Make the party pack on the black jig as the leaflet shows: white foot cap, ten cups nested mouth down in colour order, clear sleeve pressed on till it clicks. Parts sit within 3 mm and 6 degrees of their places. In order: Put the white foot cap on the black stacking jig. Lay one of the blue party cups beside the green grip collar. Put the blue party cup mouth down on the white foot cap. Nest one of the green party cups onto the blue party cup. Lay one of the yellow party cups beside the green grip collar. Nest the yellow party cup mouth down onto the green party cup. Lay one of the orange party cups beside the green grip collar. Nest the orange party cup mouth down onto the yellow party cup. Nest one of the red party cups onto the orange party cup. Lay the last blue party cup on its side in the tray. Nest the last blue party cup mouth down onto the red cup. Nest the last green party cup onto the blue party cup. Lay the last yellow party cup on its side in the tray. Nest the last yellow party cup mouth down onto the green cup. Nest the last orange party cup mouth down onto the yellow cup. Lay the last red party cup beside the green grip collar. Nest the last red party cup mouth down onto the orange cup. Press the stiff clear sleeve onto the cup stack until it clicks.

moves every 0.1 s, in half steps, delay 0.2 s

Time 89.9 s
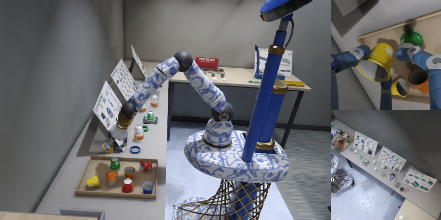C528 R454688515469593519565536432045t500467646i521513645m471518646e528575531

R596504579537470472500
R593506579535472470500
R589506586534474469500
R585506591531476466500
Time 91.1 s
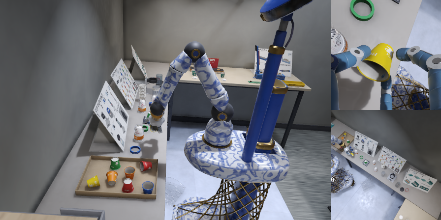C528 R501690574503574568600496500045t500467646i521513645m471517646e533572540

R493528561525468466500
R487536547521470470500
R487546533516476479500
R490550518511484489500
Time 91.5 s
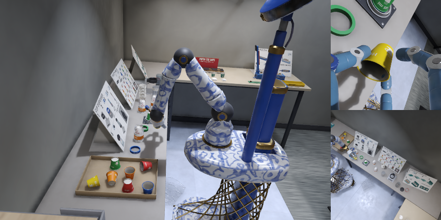C528 R501695590504558581592467519045t500467646i521513645m471517646e521582542

R496546510506492494500
R499538504t500501500
R500524500m501499500
R501512499t500499500m499500500
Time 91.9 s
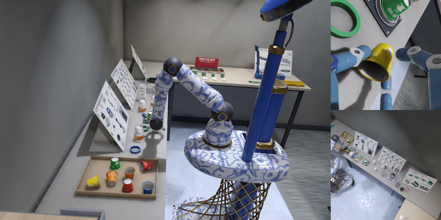C528 R499705593501553585587457525045t500467646i521513645m471517646e512592542

R500506500t500499500i501501500m499501500
Rt500498500i502501500m498501500
R500500500t500497500i503502500m497501500
Rt500496500i504502500m496502500
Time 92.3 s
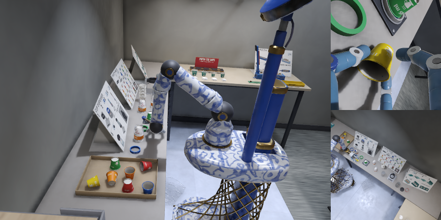C528 R499708593501553585587458526047t500466646i522513645m470518646e511594542

Ri505503500
Rt500499500i508504501m499500500
hold
R500498503494500500500i505503501
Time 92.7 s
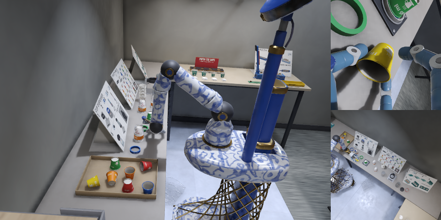C528 R499708593501553585587458526056t500462646i527516645m467520646e511594542

R500498506489500500500
R501496510477500500500
R501494513466500500500
R501494518456500501500
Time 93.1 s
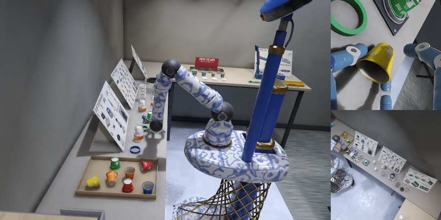C528 R499708594501561580587460530060t500462647i533519646m467519646e515590545

R503496520452500500500
R503498520449500500500
R500502520448500501500t500501500i499499500m501499500e565474571
R500504520448500501500t500503500i497498500m503498500
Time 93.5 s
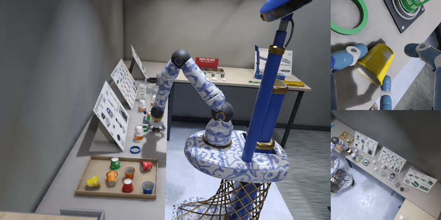C528 R500708597501584554587472541060t500462647i533519646m467519646e528580556

R500506523448500501500t500501500i499499500m501500500
R500512520448500501500
R503514517448502501500
R504514513452502500500
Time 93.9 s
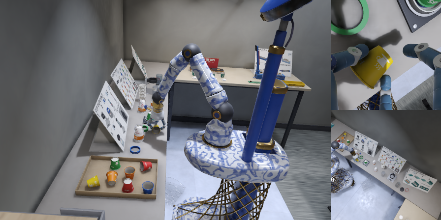C528 R499710600501598518587490548057t500463646i531518646m468518646e543581577

R503514508459500501500t500503500i498499500m502499500
R500510506469500503500t500505500i496498500m506496500
R503506503480500503500t500505500m508495500
R501504499490500501500t500505500i496498500m503498500
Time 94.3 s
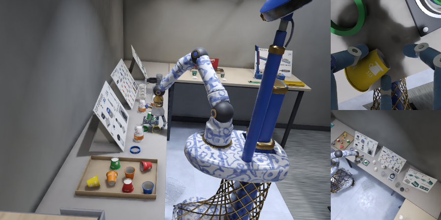C528 R499712601500600491588504548055t500465646i531518646m469518646e554591595

Rt500500501i496498500m499500500e508512511
R500502500t500499500i496498500
Rt500503499i498499499m505497499e508508508
Ri499499499
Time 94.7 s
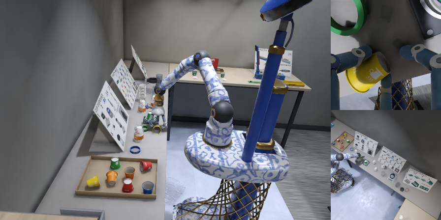C528 R499713601499599484588508548046t500468647i526515646m472516646e557594597

Rt500504499
hold
Rm502497499
R500498500m501496499
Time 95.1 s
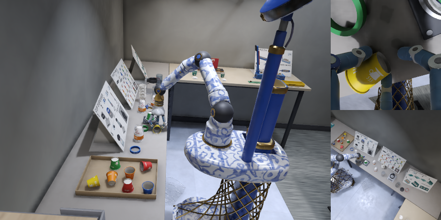C528 R499713601499599484588508548042t500470646i524514645m475516646e557595598

R500492500
R500484500
R501470501
R500454503
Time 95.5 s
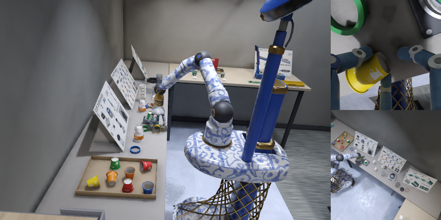C528 R499711601499599484588508548042t500470646i524514645m475515646e558594598

R497444506503494503500
R494446508507488510500
R492462511511480520500
R486478514517472528500
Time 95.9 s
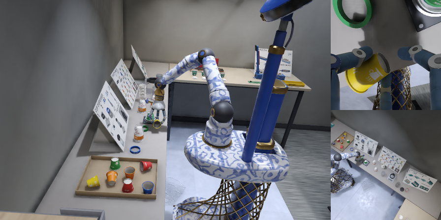C528 R499700602496599487585510552042t500470646i524514645m475514646e563587594

R484488516520468534500
R484494516521466535500
R484496516523464537500
R484496513524464538500
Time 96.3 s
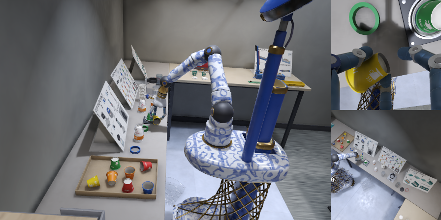C528 R494697606471596499564520575042t500470646i524514645m475514646e571584593

R486496511523466540500
R489496511524466541500
R492494511525468542500
R493492507525470542500
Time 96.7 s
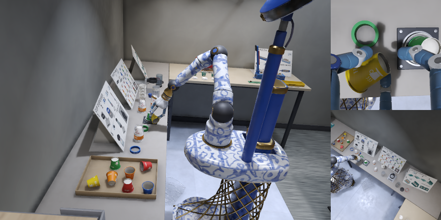C528 R490696609443582504536520591042t500470646i524514645m475514646e580585594

R494492506527472541500e511514511
R494492506527474541500
R496490507528476542500
R496490504531478542500i499500500m503498499
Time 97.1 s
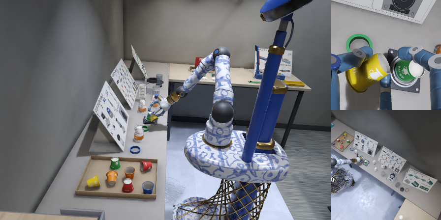C528 R488693611422563505514509599041t500470646i524514645m475514646e583588597

R497490503534480542500
R497488503534484542500e530568541
R496488501535486544500
R496488501537488542500
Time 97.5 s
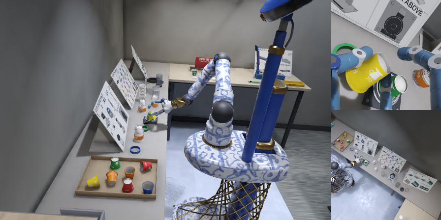C528 R487690612406534504500486599041t500470646i523514645m475514646e588599604

R499490501534492537500
R500492500528496531500
R501496499518496524500
R500498500511498514500
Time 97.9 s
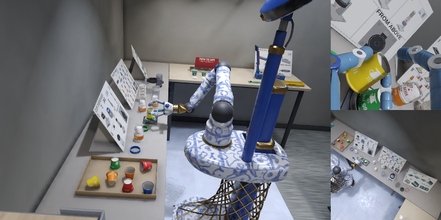C528 R486686612400503503501460592041t500470646i523514645m476514646e592613611

R500500500507500507500
hold
hold
hold
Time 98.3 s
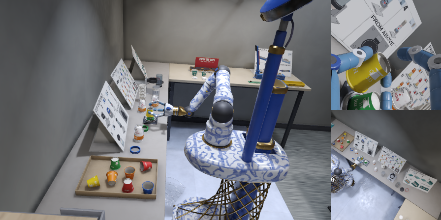C528 R486685612400498502503456590041t500470646i523514645m476514646e592618612

R500498508
R500498520
R501498538501500499500
R501498552503500497500t500503499m501497500e501496499
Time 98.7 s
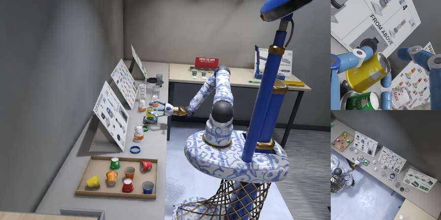C528 R486685614400498502503456590041t500470646i523514645m476514646e592617612

R503502557504500496500
R503508554504500499500
R501520538
R501532521501502499500
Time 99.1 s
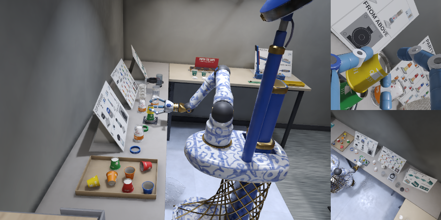C528 R486687627400500502502453588041t500471646i523514645m475514646e591618612

R500540508
R500544503
R500540500
R501530499t500501500m502498499
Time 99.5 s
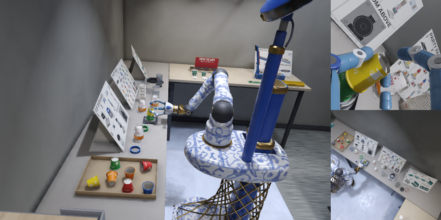C528 R487696629400500502502453588040t500471646i523514645m475514646e590625614

R500518500m501499500
R500510500t500499500m499500500
R500504500t500499500i501501500m498500500
Rt500498500i502501500m498500500
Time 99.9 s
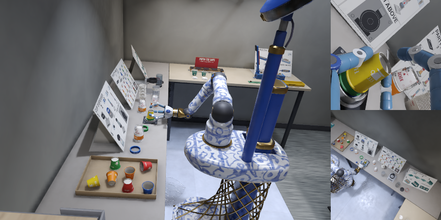C528 R487699629400500503502453588042t500470646i523514645m474516647e589629615

Rt500498500i503502500m498500500
Rt500496500i504502500m496501500
hold
Ri503502501
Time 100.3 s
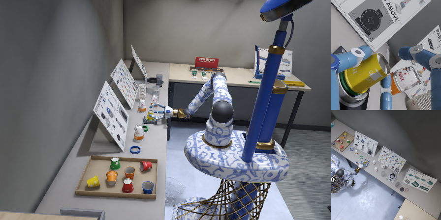C528 R487699629400500503502453588048t500467646i526515645m471516647e589629615

Rt500499500i503502501m499501500
R500494500t500499500i503501501
R500486500
R500472497501498499500i502501500
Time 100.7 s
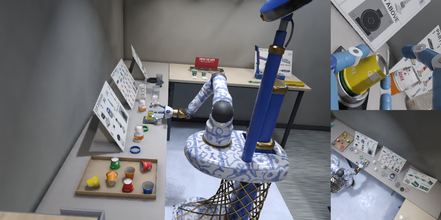C528 R487698629400500503502453588054t500465646i530517646m469517647e589628615

R499458490504494499500t500497500i503502500m498502500
R497452475508486497500t500495500i505503500m495503500
R497454458513478493500
R496464439521468487500
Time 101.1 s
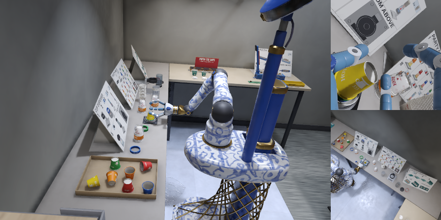C528 R486689625400503495495449586062t500461646i534519646m466519647e589620613

R496474425525460486500
R497482418527456484500
R499486417528454483500
R499488417530452482500
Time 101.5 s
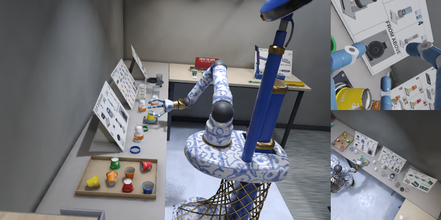C528 R486685610405515473470437572065t500459646i535520646m464520647e583606608

R496490419530452482500
R494492418528454483500
R493494419528454483500
R492496421530456482500
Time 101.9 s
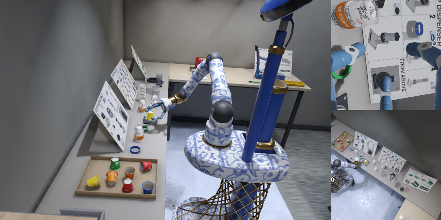C528 R486683591422535448441430541065t500459646i535520646m464520647e573593600

R489496421531456483500
R487496419533456484500
R487498419533456484500
R487500419534458486500
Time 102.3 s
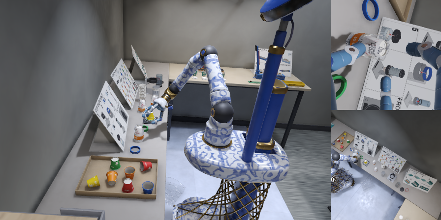C528 R484683571451560437425434497065t500459646i535520646m464520647e561582589

R486500421535458487500
R487500419537458492500
R489502418537460494500
R489502415538460496500
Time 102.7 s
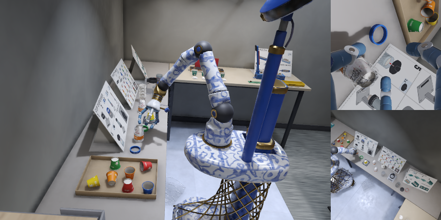C528 R483684555473577442426445461065t500459646i535520646m464520647e551575574

R487502417538460499500
R490502417537460500500
R494502415535458504500
R496502414535458507500
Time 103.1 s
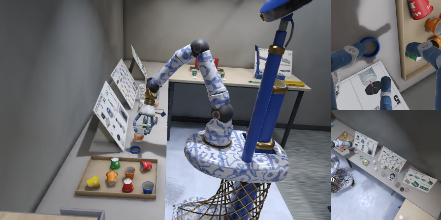C528 R481686535491593463446464424066t500459646i535520646m464520647e544570557

R496502417534458511500
R497504415533458513500
R500504412530458513500
R501502411527456516500
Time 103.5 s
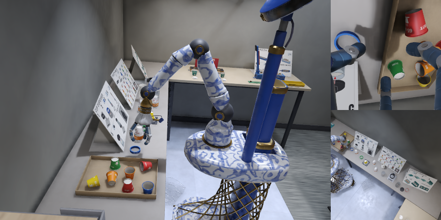C528 R481687519491598482473481406066t500459646i535520646m464520647e542567542

R503502412527454518500
R506504412525454520500
R509504412524456518500
R510502419520460517500
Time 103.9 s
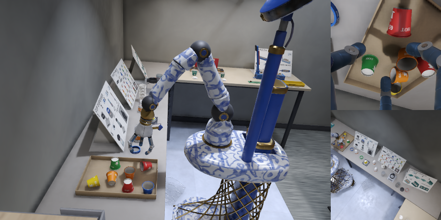C528 R481688500482598498509500400066t500459646i535520646m464520647e542566527

R510500431514464514500
R507500451510474510500
R504500470506484508500
R503500486
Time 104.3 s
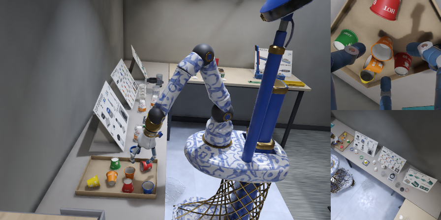C528 R483688485471596504536514408066t500459646i535520646m464520647e544567516

hold
hold
hold
R496508501
R492520500
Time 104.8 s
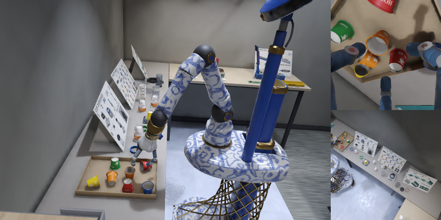C528 R483688484470595503537515408066t500459646i535520646m464520647e544567515

R484538499
R480552500
R479560501500498500500
R479558501
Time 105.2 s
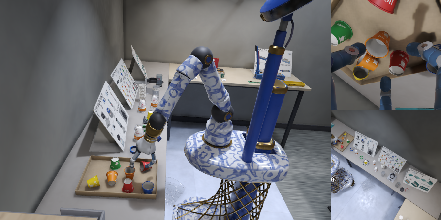C528 R480696484470595503537515408066t500459646i535520646m464520647e538571511

R483548503
R487536501t500502500i498499500m503499500
R494522500t500508500i493496500m508496500
R497510500t500501500i498499500m502499500
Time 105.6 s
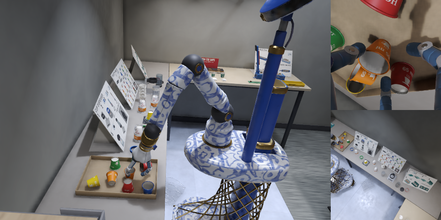C528 R476706484470595503537515408065t500459646i535520646m464520647e531578506

Rt500503499i496498499m504498499
Rt500500501i497498500m500499500
Rt500499500i496498500
hold
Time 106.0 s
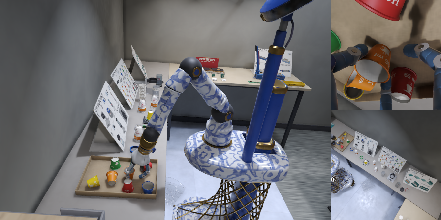C528 R476708484470595503537515408055t500464646i530517646m469518646e531579505

Rt500503499m503498499
Rt500505500i498499500m504498499
Rt500504500
Rm504497499
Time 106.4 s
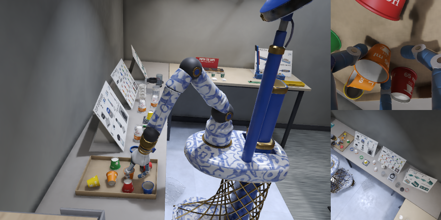C528 R476708484470595503537515408052t500464646i527516646m470518646e531579505

Rt500503499i499499499
R500494500
R503486500
R504468501
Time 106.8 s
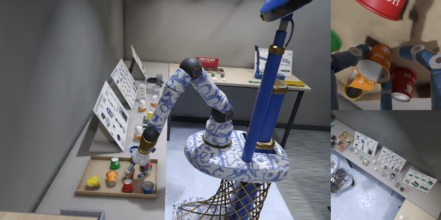C528 R476708484470595503537515408049t500465646i526515646m471518646e531579505

R506452503501502499500
R508442517500508494500
R510442535499516490500
R511452562497528483500
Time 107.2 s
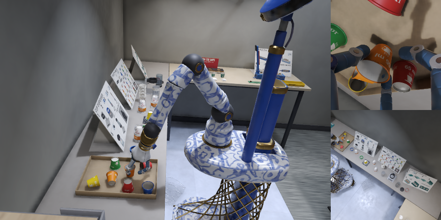C528 R477700485471595504536515408048t500466646i525515645m472517646e535573512

R511464585497538477500
R515474598494544472500
R523482602490544467500
R525486605486546466500
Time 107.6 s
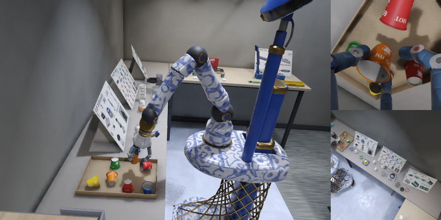C528 R480690500484599507516509402048t500466646i525515645m472517646e538569525

R527488603483546466500
R530492603480544466500
R531494605477544469500t500503500m501496500
R532496606475544472500
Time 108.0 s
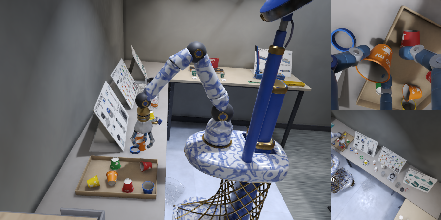C528 R486687521510599497483499402048t500466646i525515645m472517646e538569539

R532498606472542475500
R530500606467542479500
R528504607466542483500
R528508607466544486500m503498499
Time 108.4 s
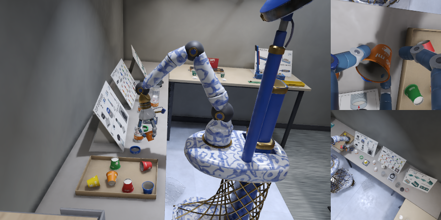C528 R493686543524593471450486414048t500467647i525515645m471516647e537573556

R524512603465544490500
R520518602463542494500
R515522600463542497500
R513526598465544499500
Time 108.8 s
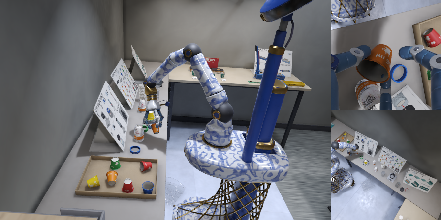C528 R498687566516578440424471442048t500467647i525515645m472517646e539583577

R511530593466544503500
R508536585467540504500t500503499i499499500m503497499
R506542576472536506500
R504548555479526504500
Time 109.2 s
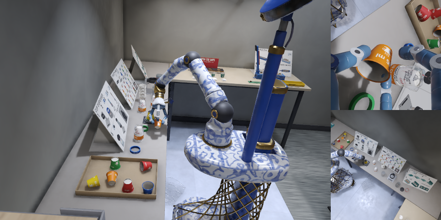C528 R500692587493559420411460479047t500467647i525515645m472517646e545601597

R504552533487516504500
R501548516494510503500
R500538503t500502500m502498500
R499526499t500501500m501499500
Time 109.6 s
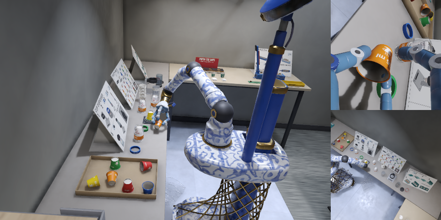C528 R500704598476546414410456501046t500468646i525514645m472517646e548616606

R499512499t500499500i501500500m499500500
R499504499t500498500i502501500m499501500
Rt500498500m498501500
R500500500t500497500i503502500m497501500
